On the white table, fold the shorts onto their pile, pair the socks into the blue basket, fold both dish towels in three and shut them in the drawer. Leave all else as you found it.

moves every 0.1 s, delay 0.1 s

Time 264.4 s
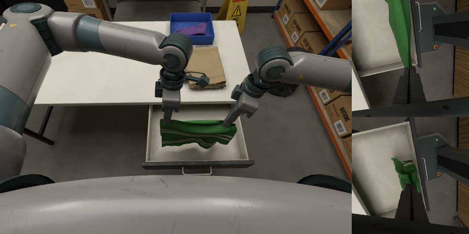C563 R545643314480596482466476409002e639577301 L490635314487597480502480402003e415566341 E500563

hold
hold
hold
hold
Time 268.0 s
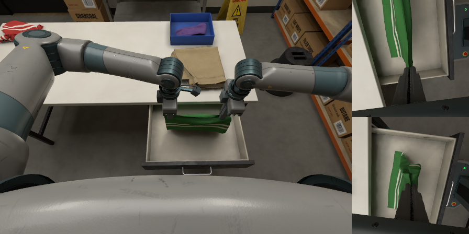C563 R548661330496600500499500400002e631584308 L492659329497600500500500400003e411579337 E500563

R500511462 L500511462
R500512463 L500513463
R500516466 L500517466
R499521469 L500522469
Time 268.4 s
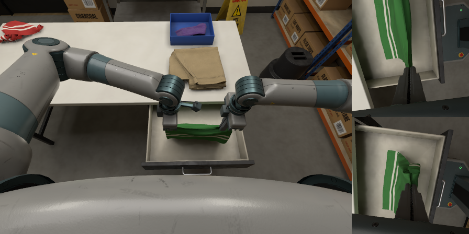C563 R548665318497600500499500400002e633588304 L492663318497600500500500400003e412584336 E500563

R499526474 L499527473
R499529477500500499500 L499530478
R500532482 L499533482500500499500
R500532486 L499534486
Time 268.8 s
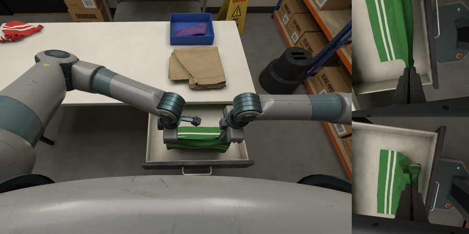C563 R548674310497600500499500400002e633593300 L492672309496600500500500400003e414592333 E500563

R500528490 L499529490
R500522493 L499523494
R499513496e498504500 L499514496
R499506498
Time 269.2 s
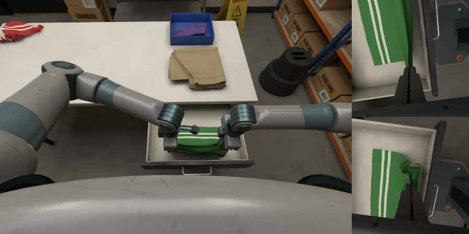C563 R548683307497600500499499400002e632599296 L492681307497600500500500400003e414599330 E500563

hold
hold
hold
hold
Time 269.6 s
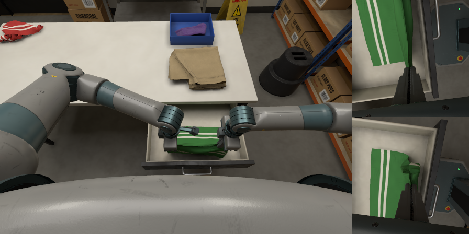C563 R548684307497600500498500400002e632599297 L492683306497600500500500400003e414600329 E500563

hold
hold
R499499500
hold
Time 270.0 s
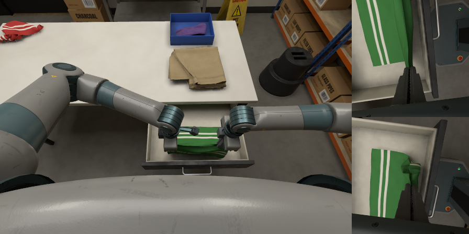C563 R548684307497600500499500400002e632599297 L492683306497600500500500400003e414600329 E500563

hold
R499499499
hold
hold
hold
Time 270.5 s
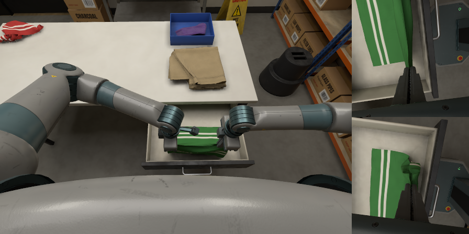C563 R548684307497600500498500400002e632599297 L492683306497600500500500400003e414600329 E500563

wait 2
R499500503500499499500 L499501504
R499502509499499499500 L499502509499500500500
R499505515498499499500 L499505516498500499500
R499507520497499500500 L499508521497500499500
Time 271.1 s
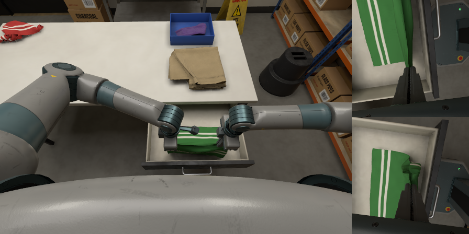C563 R548684308498600499499499400002e631599298 L492683307497600500500500400003e414599330 E500563

R499510522497499500500 L499511522497500499500
R499513522 L499514522497500499500
R499515520498500499500 L499516521
R499517520498500499500 L499518521498500500500
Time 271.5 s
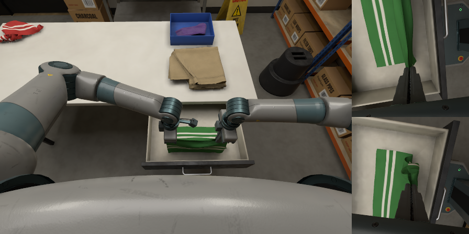C563 R548688315498600496500496400002e629598300 L492686314498600496500496400003e412598329 E500563

R499517520498500499500 L499519520498500500500e503501500
R499518520498500500500 L499519519498500499500e503501500
R499518519498500500500 L499519519498500499500
R499519519498500500500 L499519519498500499500
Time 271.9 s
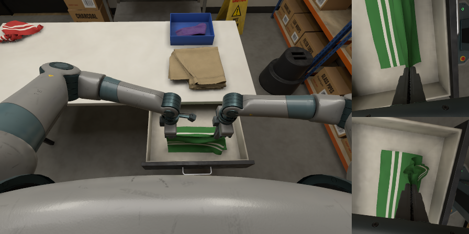C563 R548694322499600493500493400002e625600303 L492693321498600493500493400003e413599329 E500563

R499519518498500499500 L499520518498500499500
R499519518498500499500 L499520518498500499500
R499519518498500499500 L499521518498500500500
R500520517498500500500 L499521518498500500500
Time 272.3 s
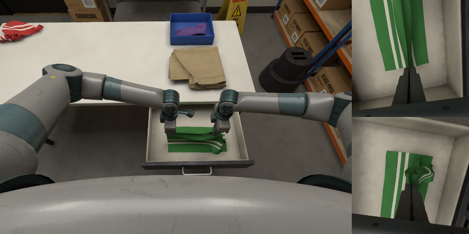C563 R547700328499599490500490401002e621602305 L492700327499600490500490400003e414601329 E500563

R500520518498500500500 L499521518498500500500
R499520517498500500500 L499521517498500499500
R499520517498499499500 L499521517498500499500
R499520517 L499521517498500499500
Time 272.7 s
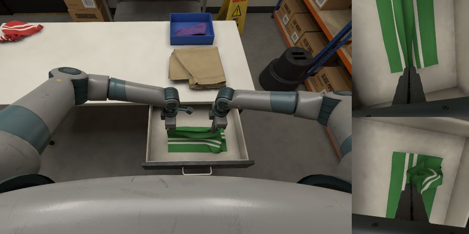C563 R548706333499599487500487401002e617604307 L492706333499599488500488401003e417603328 E500563

R499520517499500499500 L499521517
R499520516499500500500 L499521516499500500500
R500517513 L499518513
R500513510 L499514510
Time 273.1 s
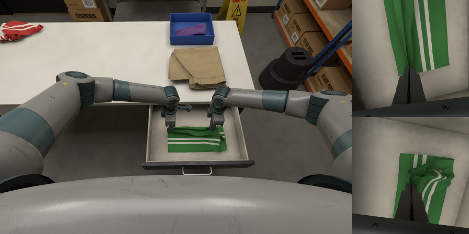C563 R547714340500599485500485401002e611607310 L492714339500599485500485401003e421606326 E500563

R500507506500500499500
L500503503
hold
hold
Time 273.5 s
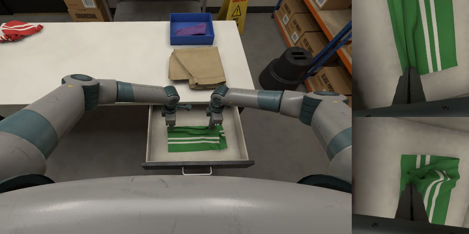C563 R547718342500599484500484401002e608609310 L492718342500599485500485401003e423608326 E500563

L499499499
hold
R500500500500498500500 L499499499
R500500500501496501500 L499499500
R500499501501492501500 L499499501
R500499502502489501500 L499499502501500499500
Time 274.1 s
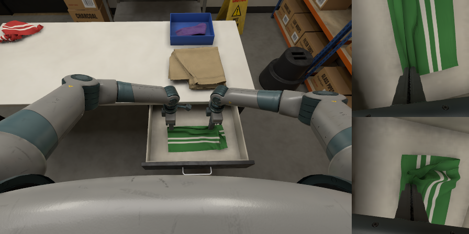C563 R547718343501599485501485401002e608609311 L492718342500599485500485401003e423608326 E500563

R500499503502486500500 L500499503502500499500
R499499504502485500500 L499499503
R499499504502485500500 L499499503502500500500
R500499504502485500500 L499499503502500500500
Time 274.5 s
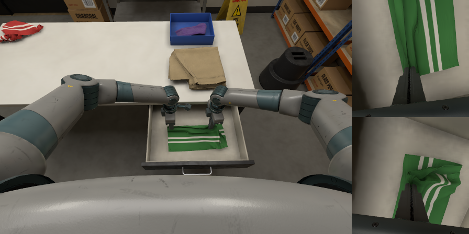C563 R547718344502599487515487402002e607608311 L492718343501599486500486401003e423608326 E500563

R500499503502486501500 L499499503502501500500
R500499502502489501500 L499499502502501500500
R500499501502492500500 L499499501
L499499500501500500500
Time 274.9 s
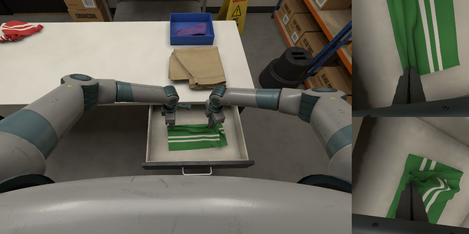C563 R547718345503599489530489405002e607607312 L492718344501599488499488401003e423608326 E500563

L499499500
hold
hold
hold
R500499499500500500520 L500499499501500501520
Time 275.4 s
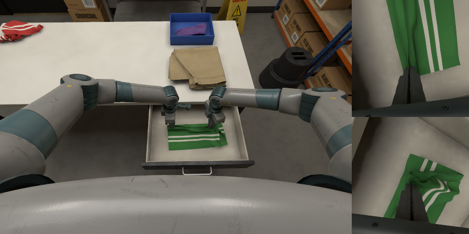C563 R547718345503599490534490406002e607607313 L492718345501599489499489401003e423608326 E500563

hold
L500499499
hold
hold
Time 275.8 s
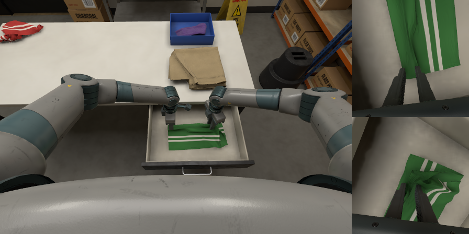C563 R548718345503599490534490406022e607607313 L492718345500599490499490401023e423608326 E500563

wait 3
R500492500 L500492500e501494504
R499484501 L500484500
R499473501500502500500 L500474501
R499466501500504500500 L499467500501499500500
R499461500502508500500 L499462500502499500500
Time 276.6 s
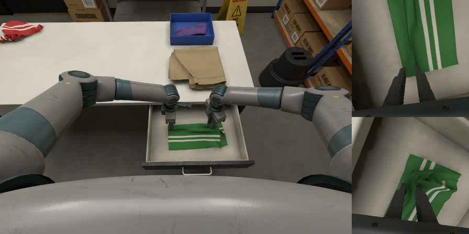C563 R548714345503599490533490406022e608605313 L492714345500599490499490401023e422605327 E500563

R500461500503512501500 L499461499504500500500
R500466499504513501500 L499467498504500500500
R500473499503511501500e512488500 L500474498
R499484498 L500484499502500500500
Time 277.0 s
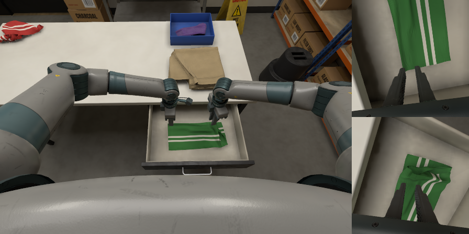C563 R548702346502600493523493403022e614600313 L492702345500600493500493400023e417599330 E500563

R499492499 L500491499
R499497499500501500500
hold
hold
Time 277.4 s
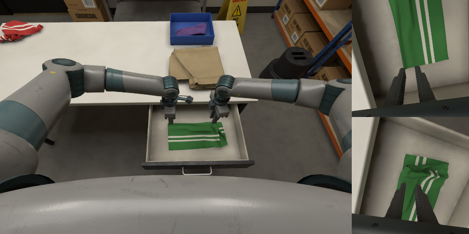C563 R547698346501600494517494402022e616598313 L492698345500600495500495400023e416597331 E500563

hold
R503503492501503500503
R507508485502505500505
R511514475503508500500
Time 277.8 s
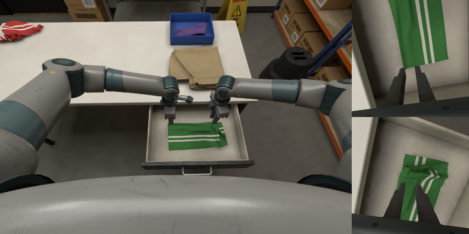C563 R548699345501600495516495401027e616598312 L492698345500600495500495400023e416597331 E500563

R514519469504510500503
R515524466504511500500
R515527468504509500500
R512526476503506500500
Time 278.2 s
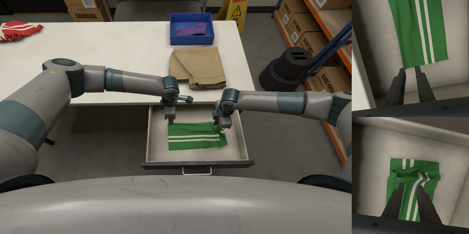C563 R552705336500600499505499400030e622601305 L492698345500600495500495400023e416597331 E500563

R507523485
R503515493
hold
hold
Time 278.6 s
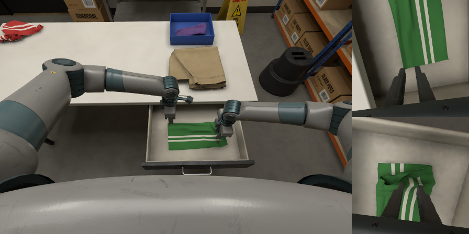C563 R555713331500600500501500400030e624605300 L492698345500600495500495400023e416597331 E500563

hold
R500499499 L499499499
hold
R500500499
R501502499
R502504499
R503505499
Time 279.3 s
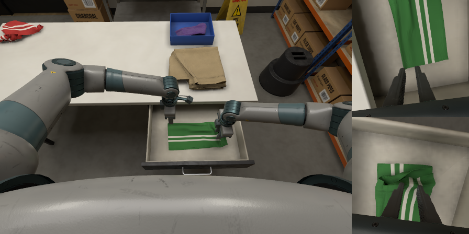C563 R555713331500600501501501400030e624606300 L492698345500600495500495400023e416597331 E500563

R503506498
R503506498499500500500
R503506498
R503506499
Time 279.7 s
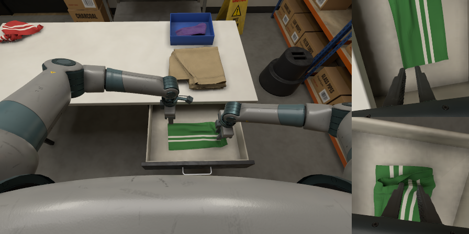C563 R556715331500600500501500400030e624606299 L492698345500600495500495400023e416597331 E500563

R503506498
R502506499
R502506499
R501506499
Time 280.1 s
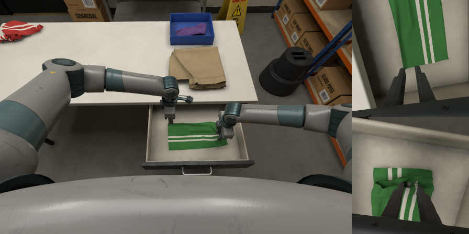C563 R558718330500600499501499400030e623607299 L492698345500600495500495400023e416597331 E500563

R501506499
R501506499
R501506499
R501507499
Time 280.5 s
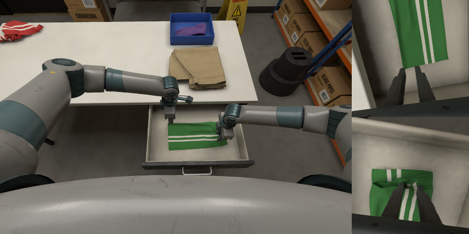C563 R558720330500600499501499400030e623608298 L492698345500600495500495400023e416597331 E500563

R501507499
hold
R499499499
R500499499
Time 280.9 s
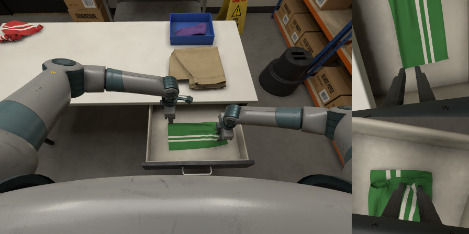C563 R559722330500600500501500400030e623609298 L492698345500600495500495400023e416597331 E500563

hold
hold
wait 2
R500498499
R500491499
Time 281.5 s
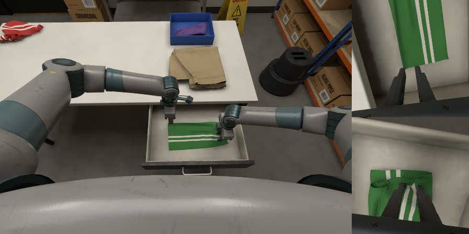C563 R559721330500600500501500400030e623609298 L492698345500600495500495400023e416597331 E500563

R499482500
R498471501
R497462503
R495457505
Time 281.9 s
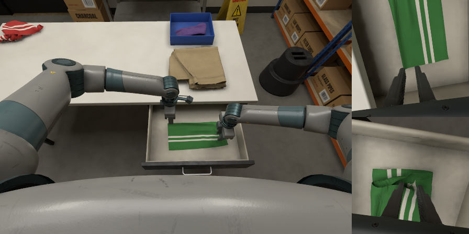C563 R558717330500600500501500400030e624607298 L492698345500600495500495400023e416597331 E500563

R494455507500500500500
R493454509
R492456510
R492462509
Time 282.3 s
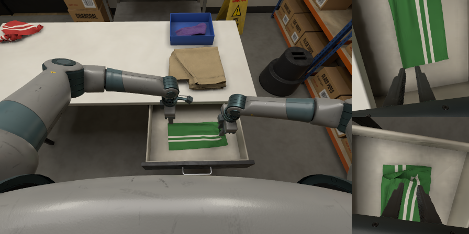C563 R557703333500600500501500400030e627601300 L492698345500600495500495400023e416597331 E500563

R493471507
R496482504
hold
hold
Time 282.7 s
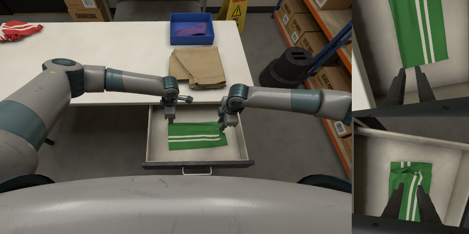C563 R555693335500600500501500400030e628597303 L492698345500600495500495400023e416597331 E500563

hold
hold
R498489501501500500500 L498487499502500500500
R497477504502500500500 L496474499503500500504
R496463507503500500500e505482507 L494456500505499500500
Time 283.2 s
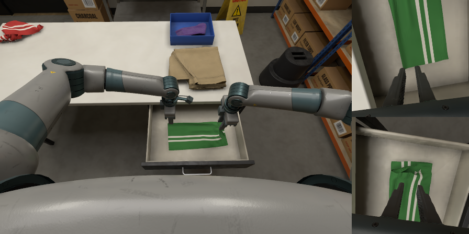C563 R555692336500600500501500400030e628596303 L492698345500600495500495400023e415597331 E500563

R496454509504500500503e505478509 L490446501507499500503
R495451511505499500500e505476510 L482443503508498500500
R494453513505499500500 L473446505509498500500
R492459516505497500500 L461454509509498500500
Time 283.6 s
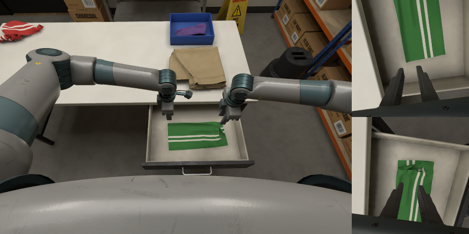C563 R554679339500600504501504400033e630590305 L489682345500600503501503400029e409589333 E500563

R491465518505496500500 L452461512509498500504
R490470519506495500500 L444467515509498501500
R490473520506496501504 L440470516509498501500e447473482
R490474521506496501500 L438471517510498501500e446473478
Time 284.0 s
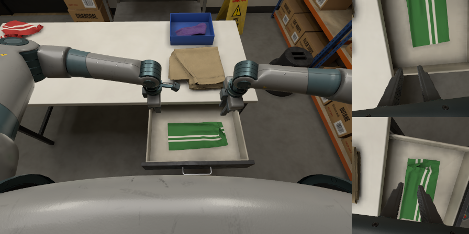C563 R552668344499600509505509401033e630584308 L478670349500599512503512401033e394579331 E500563

R491474521506495501500 L437472517510498501504e446473474
R491474521507495500500 L437472517510498501500
R491474521507495500500 L437472518510498501500
R490475520507495500500 L437472517510497501500
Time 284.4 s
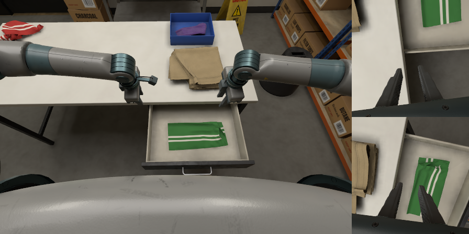C563 R549658352498599517510517402037e629581311 L455660355499597524505524403037e376571323 E500563

R490475520506495501503 L439473517510498501503
R492479517505496501500 L448477514508498501500
R494483513504497501500 L461482510506499500500
R497490508 L477488506504499500500
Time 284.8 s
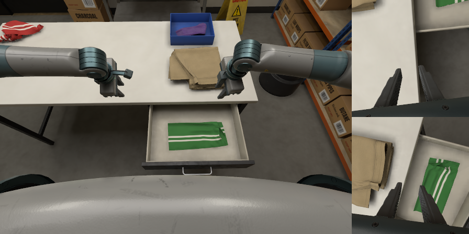C563 R546651359496597524515524404040e628578314 L436651361497594534507534406040e361564310 E500563

hold
L496497501
hold
hold
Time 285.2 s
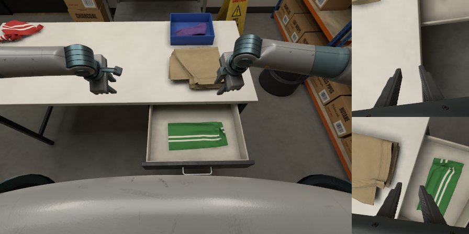C563 R545648361495597525517526405040e628577314 L430648363497593537508537408040e356563306 E500563

hold
hold
hold
R501499498
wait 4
B501505500
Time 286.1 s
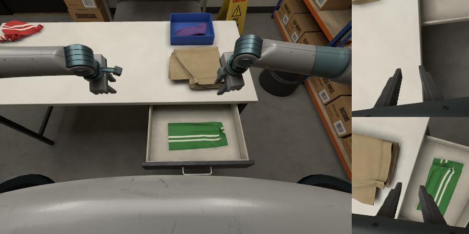C563 R545648361495597525517526405040e628577314 L430648363497593537508538408040e356563306 E500563

B502514500
B503525501
B505535501
L495501499 B506544502
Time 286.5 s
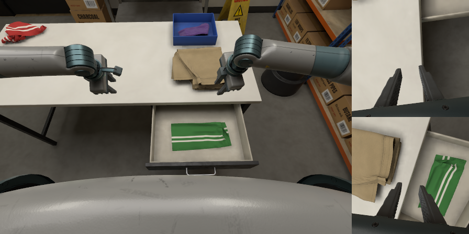C563 R544649361495597525516526405040e628577314 L429648363496593537508538408040e356563306 E500563

B507551502
B508557502
B508562501
B509565502
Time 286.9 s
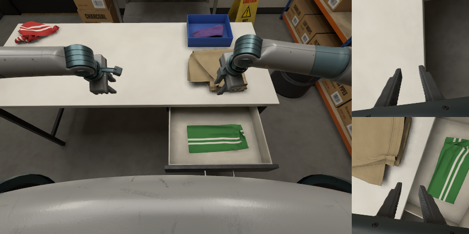C563 R545648361495597525517526405040e631577314 L430649363497593537508537408040e360563305 E500563

B509567502
B509567503
B509566502
B509563502
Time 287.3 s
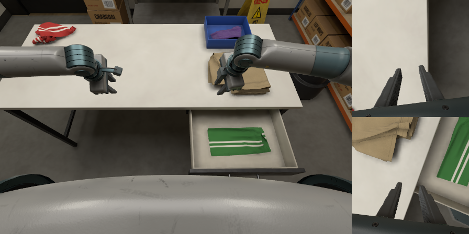C563 R545648361495597525517526405040e632577313 L430649363497593537508537408040e360563305 E500563

B508559502
B507553502
B506546501
B505538501
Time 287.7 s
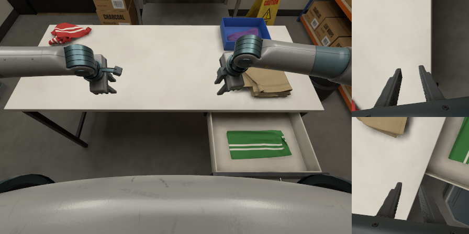C563 R546648360496597525517526405040e631577314 L430649363497593537508537408040e360563305 E500563

B504529501
B503518501
B501508501
B501504500
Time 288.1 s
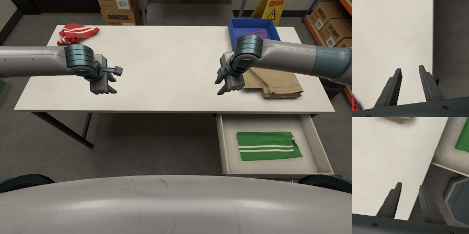C563 R546648360496597525517526405040e630577314 L431649363497593537508537408040e358563306 E500563

B504507500
B508513500
B512520500
R495500501500500499500 B516527500
